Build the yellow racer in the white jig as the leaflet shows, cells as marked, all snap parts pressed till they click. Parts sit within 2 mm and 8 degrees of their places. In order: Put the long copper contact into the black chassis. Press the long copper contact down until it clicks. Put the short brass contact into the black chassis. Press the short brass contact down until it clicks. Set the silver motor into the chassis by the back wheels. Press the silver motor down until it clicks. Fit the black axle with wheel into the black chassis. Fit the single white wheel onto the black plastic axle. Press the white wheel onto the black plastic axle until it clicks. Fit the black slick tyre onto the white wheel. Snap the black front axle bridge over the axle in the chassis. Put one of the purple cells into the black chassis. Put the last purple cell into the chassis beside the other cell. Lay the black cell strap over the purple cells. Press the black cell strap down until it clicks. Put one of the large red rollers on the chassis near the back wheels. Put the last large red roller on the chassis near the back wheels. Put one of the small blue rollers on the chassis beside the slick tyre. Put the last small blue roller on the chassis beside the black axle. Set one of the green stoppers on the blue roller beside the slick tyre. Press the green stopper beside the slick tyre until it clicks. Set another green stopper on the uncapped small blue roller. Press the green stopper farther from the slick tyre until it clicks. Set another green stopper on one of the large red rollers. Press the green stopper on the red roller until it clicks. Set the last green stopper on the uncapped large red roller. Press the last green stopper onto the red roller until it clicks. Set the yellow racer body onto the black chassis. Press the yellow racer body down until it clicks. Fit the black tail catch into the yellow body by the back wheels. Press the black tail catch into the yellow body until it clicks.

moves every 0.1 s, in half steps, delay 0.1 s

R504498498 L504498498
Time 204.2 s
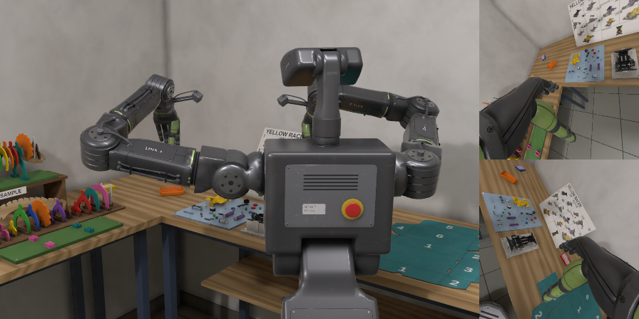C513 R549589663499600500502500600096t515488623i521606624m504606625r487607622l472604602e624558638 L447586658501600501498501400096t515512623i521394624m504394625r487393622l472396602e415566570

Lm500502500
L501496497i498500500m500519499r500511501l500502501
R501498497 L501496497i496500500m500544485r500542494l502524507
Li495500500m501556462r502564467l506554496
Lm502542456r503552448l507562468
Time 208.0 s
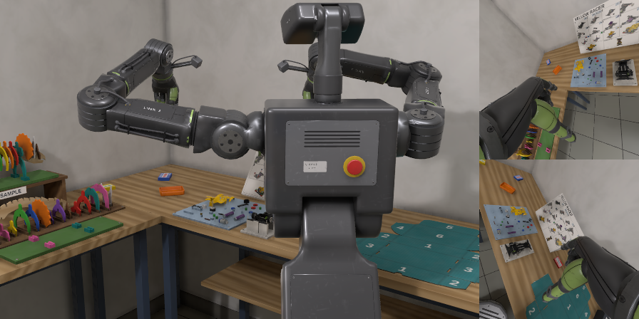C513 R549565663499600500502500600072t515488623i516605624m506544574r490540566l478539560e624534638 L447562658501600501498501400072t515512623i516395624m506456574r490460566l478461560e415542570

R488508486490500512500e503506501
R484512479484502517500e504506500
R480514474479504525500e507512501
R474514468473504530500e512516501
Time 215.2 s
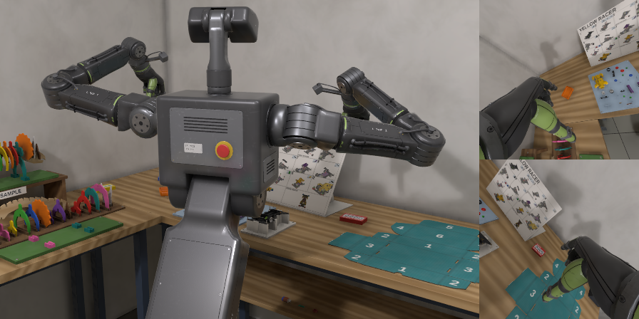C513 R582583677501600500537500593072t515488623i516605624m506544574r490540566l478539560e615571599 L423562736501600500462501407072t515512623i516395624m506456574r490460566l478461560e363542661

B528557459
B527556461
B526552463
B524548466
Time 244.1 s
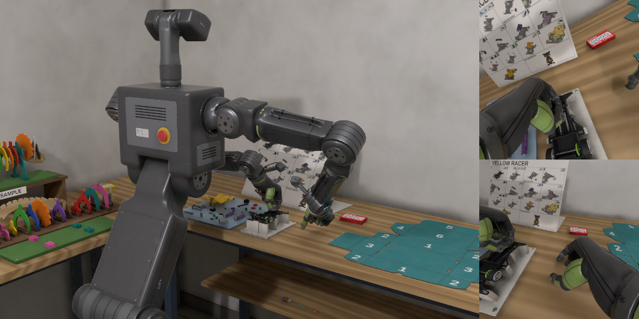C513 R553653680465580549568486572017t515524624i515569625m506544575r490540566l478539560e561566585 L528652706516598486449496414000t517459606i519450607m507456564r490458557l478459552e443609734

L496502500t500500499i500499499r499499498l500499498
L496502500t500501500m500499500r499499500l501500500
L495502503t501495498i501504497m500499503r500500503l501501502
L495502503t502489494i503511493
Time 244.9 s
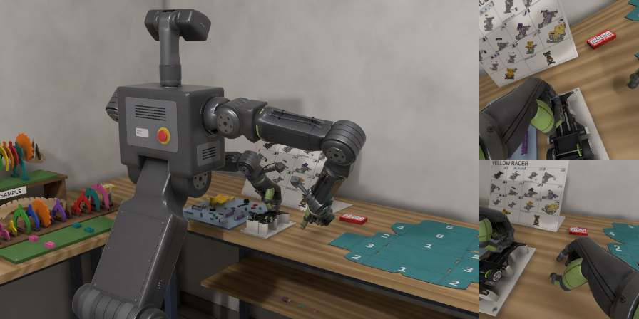C513 R553653680465580548568486572017t515524624i515569625m506544575r490540566l478539560e561566585 L527653707516598487449496414000t517459604i519449606m507455564r490458557l479459552e443610735

hold
Li504517488
Lt504483489
hold
L496502500
L488490502t503487492i503513491m499500501r500501501l500500501
L478476505501502502500t502497498i501502497m500502504r500502504l501501503
L448480514504504503500t501507501i499492500m500501507r500501506l501502507
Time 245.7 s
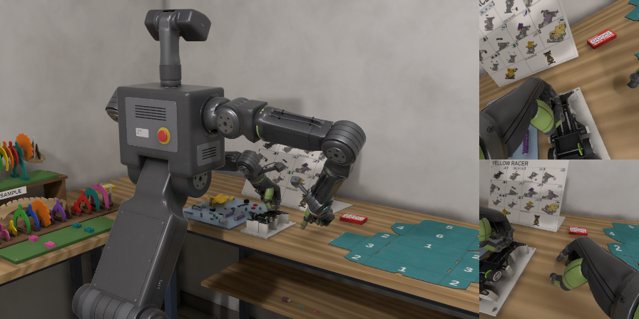C513 R553653680465580549568486572017t515524624i515569625m506544575r490540566l478539560e560566585 L526652707515598486449496414000t517459605i519449607m507455563r490457556l478459551e442610735

L414496521507504505500t501509502i499490501r500502508l500501504
L394506526505506506500t500508502m499500506l500501502e428500543
L392508527505506506500m499500505l500500502e421494544
L391510528506506508500r500500502e416494537
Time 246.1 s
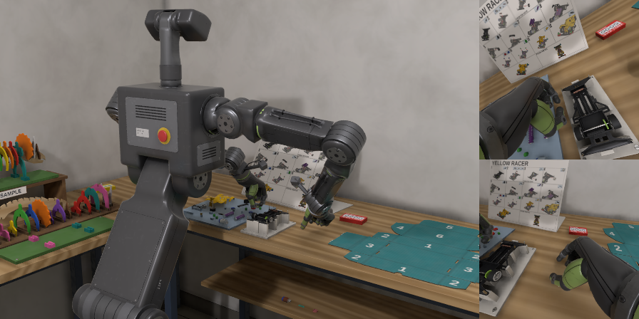C513 R553653680465580549568486572017t515524624i515569625m506543575r490540566l478539560e561566585 L510650711512599490446498416003t518466606i519441608m507457571r490460564l478460556e430610743

L391510525506506508500e413492532
L394510526508506507500l500500502e411486529
L391510525508508507500e405480525
L393510525505508506500e403474522
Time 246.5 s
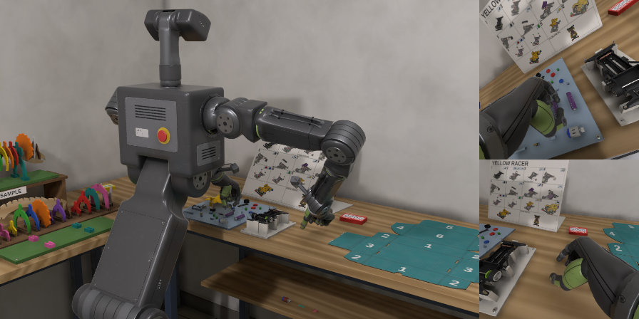C513 R553653680465580549568486572017t515524624i515569625m506544575r490540566l478539560e560566585 L486653718507600495443500418004t517467606i518439608m506457574r490460566l478461559e411608751

L396512525505506506500e404472514
L416516521505504506500e421476505
L444518514e445482499
L470512507501502502500
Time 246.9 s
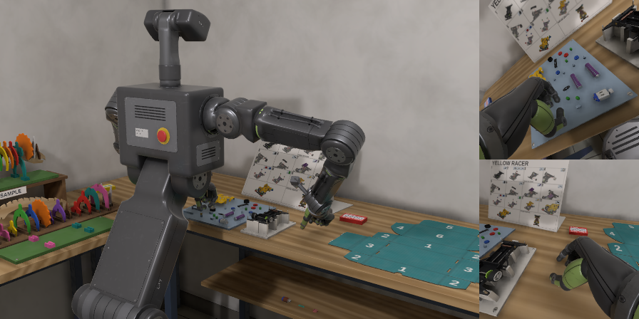C513 R552653680465580549568486572017t515524624i515569625m506543575r490540566l478539560e561566585 L465656723502600499439501421004t517467606i518439608m506457574r490460566l478461560e390602754

hold
hold
hold
hold
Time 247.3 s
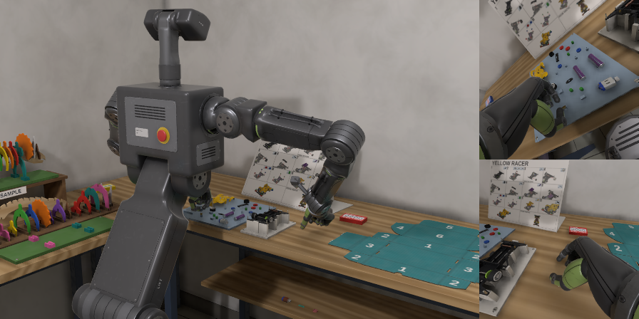C513 R552653680465580549568486572017t515524624i515569625m506543575r490540566l478539560e561566585 L461658724501600499438500421004t517467606i518439608m506457574r490460566l478461560e386600754

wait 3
L500500500
hold
L498500501
hold
hold
L497508499
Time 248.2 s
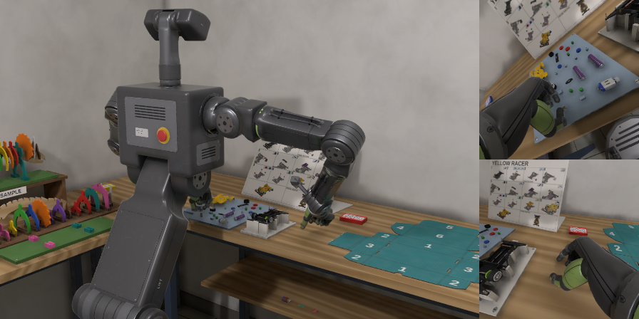C513 R552653680465580549568486572017t515524624i515569625m506543575r490540566l478539560e561566585 L462658724501600499438500421004t517467606i518439608m506457574r490460566l478461560e386600754

L496518497500498500500
L496522497
L497520499
L497512499
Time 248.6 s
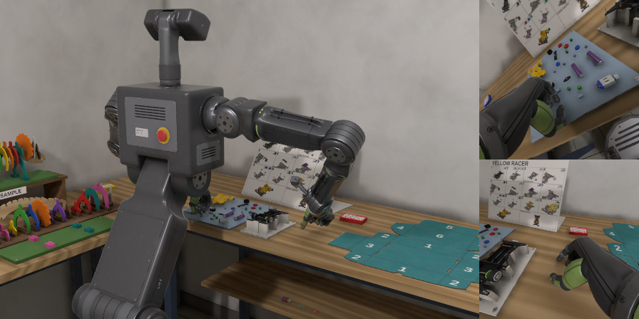C513 R552653680465580549568486572017t515524624i515569625m506544575r490540566l478539560e561566585 L461661724501600499439500421004t517467606i518439608m506457574r490460566l478461560e386602753

L497504499
hold
hold
Lt500495500i500505500
hold
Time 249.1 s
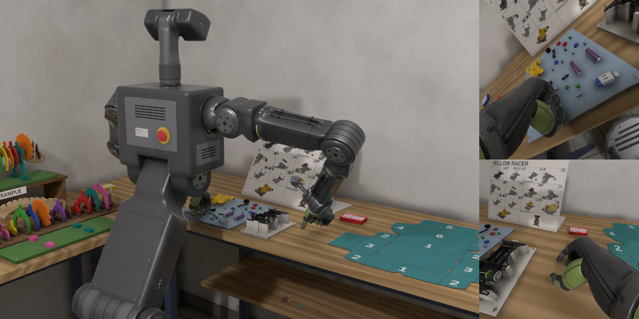C513 R552653680465580549568486572017t515524624i515569625m506543575r490540566l478539560e561566585 L461663724501600499439500421004t517467606i518439608m506457574r490460566l478461560e386603752

Li500505500
Li501506500
Lt500504500i501506499
Lt500502499i500502498m500500499r500500499l501500499
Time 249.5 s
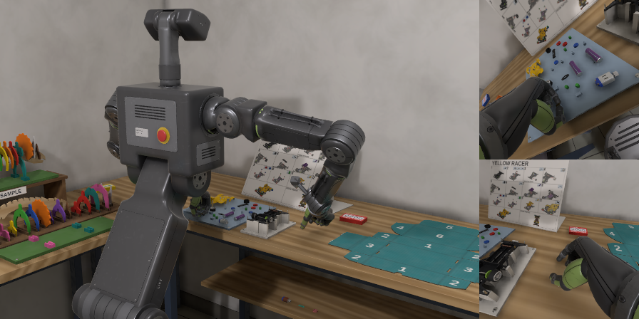C513 R552653680465580549568486572017t515524624i515569625m506544575r490540566l478539560e561566585 L461663724501600499439500421000t517463607i519444609m506457574r490460566l478461560e386603752

Lt500501498m500500497r500500497l501500497
Lt500497499i500503498
Lm500500497r500500497
Lm500500497r500500497l500500498
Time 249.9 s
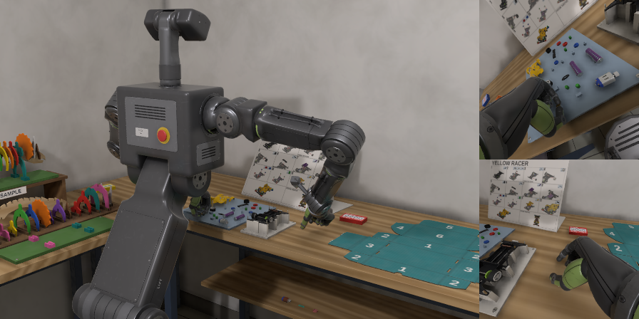C513 R553653680465580548568486572017t515524624i515569625m506543575r490540566l478539560e561566585 L461663724501600499439500421000t517464605i519446607m506457572r490460564l479461557e386603752

Lm500500497
Lr500499498l500499498
L497498499i500502499
Lt500499500i500501500m500500501r500500501l500500501
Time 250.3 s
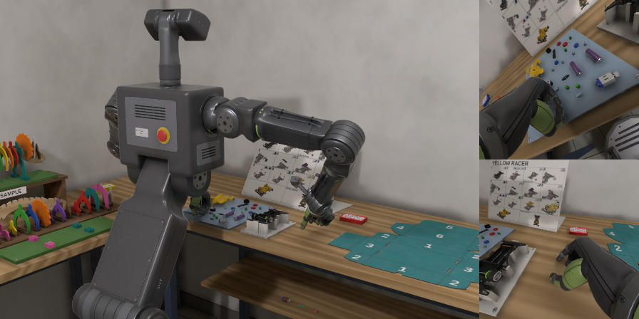C513 R552653680465580549568486572017t515524624i515569625m506543575r490540566l478539560e561566585 L461663724501600499439500421000t517463606i519446608m506457569r490460561l479460555e386603752

Lt500502500i500498500
Lt500504501i500496500
Lt500505500i499495500
Lt500502500i499494500m500500501r500500501
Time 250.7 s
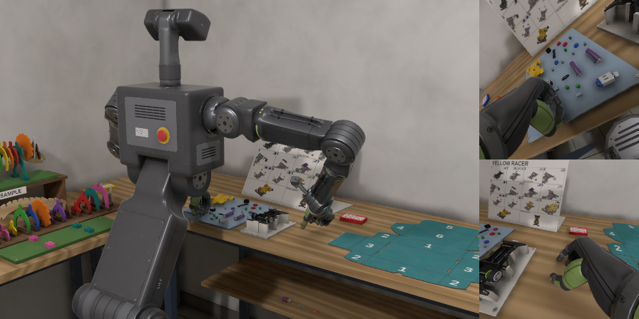C513 R552653680465580549568486572017t515524624i515569625m506544575r490540566l478539560e561566585 L461663724501600499439500421000t517464606i519444608m506457569r491460562l479460556e386603752

Lm500500502r500500502l500500502
Lm500500502
Lm500500502r500500502
Lt500501501m500500502r500500502l500500501
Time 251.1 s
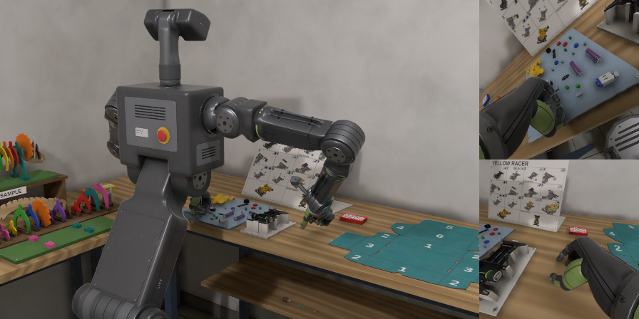C513 R552653680465580549568486572017t515524624i515569625m506544575r490540566l478539560e561566585 L461663724501600499439500421004t517466606i518439608m506457571r491460564l478460558e386603752

Lm500500502l500500501
Lm500500502
Ll501501501
L498494501
L498480501
L498470501
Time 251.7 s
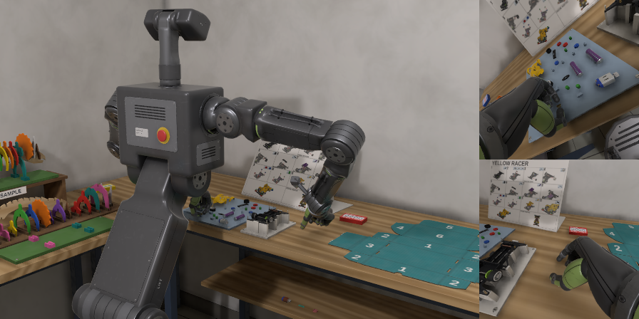C513 R552653680465580549568486572017t515524624i515569625m506544575r490540566l478539560e561566585 L461662724501600499439500421005t517467607i518438608m506457574r491460566l479461559e386602752

L497476499
L497486499
L500494500
hold
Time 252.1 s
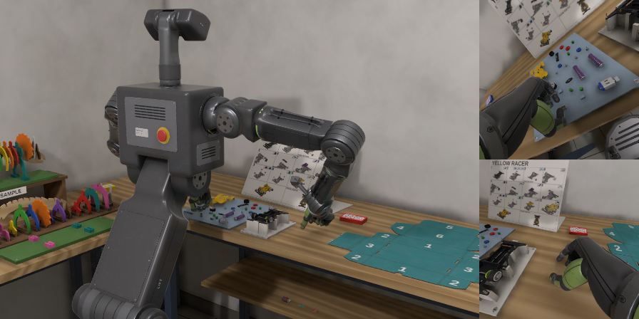C513 R552653680465580549568486572017t515524624i515569625m506544575r490540566l478539560e561566585 L461658724501600499439500421005t517467607i518438608m506457574r491460566l479461560e386601753

hold
L497508499500504500500
L496518500
L496524500
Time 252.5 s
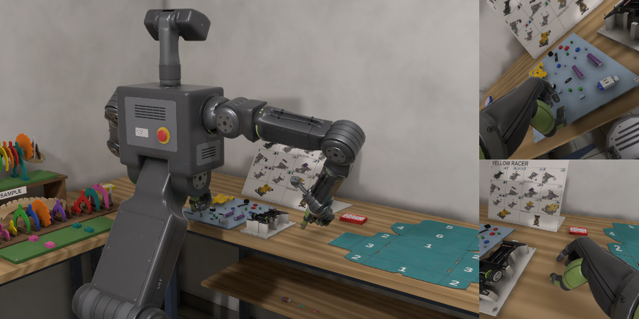C513 R552653680465580549568486572017t515524624i515569625m506544575r490540566l478539560e561566585 L461659724501600499438500422005t517467607i518438608m506457574r491460566l479461560e386601753

L498522501500502500500
L499512498
hold
hold
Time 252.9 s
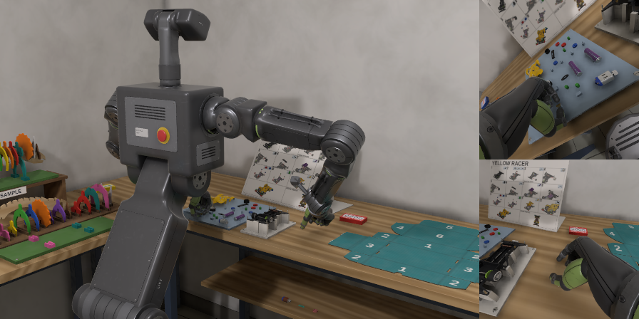C513 R552653680465580549568486572017t515524624i515569625m506544575r490540566l478539560e561566585 L461663724501600499437500422005t517467607i518438608m506457574r491460566l479461560e385602752

hold
Lt500495500i501506500
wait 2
Li500506499
Li500505499
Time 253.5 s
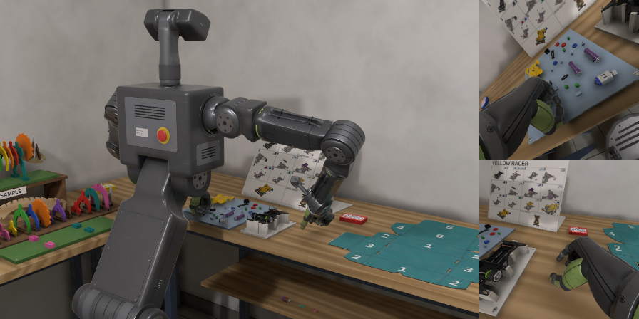C513 R552653680465580549568486572017t515524624i515569625m506543575r490540566l478539560e561566585 L461663724501600499437500422000t517463607i519444608m506457574r491460566l479461560e385602752

Lt500504499i500501499
Lt501501498i501502498m500499499r499500499l500499499
Lm500500497r500500497l500500498
Lt500498499i500503499m500500497r500500497l500500497
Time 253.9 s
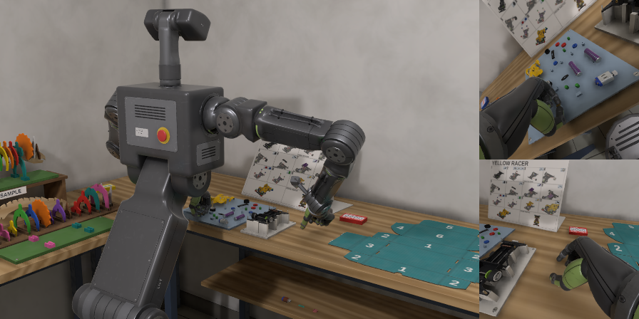C513 R552653680465580549568486572017t515524624i515569625m506543575r490540566l478539560e561566585 L461663724501600499437500422000t517465606i519445608m506457574r490460566l479461559e385602752

Li500503499m500500497r500500497l500500497
Lm500500497r500500497
Lm500500497r500499498l500499498
Lr500499498
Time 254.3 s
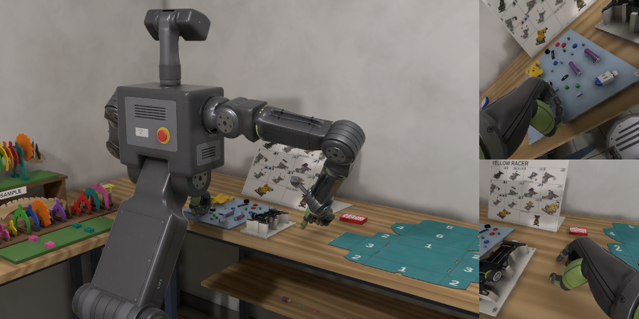C513 R553653680465580549568486572017t515524624i515569625m506544575r490540566l478539560e561566585 L461663724501600499437500422000t518463605i519446608m506456570r490460562l479461556e385602752

L497496499
L499488498m500499499
L506478495t500499500
L528474485t500498500i500503499
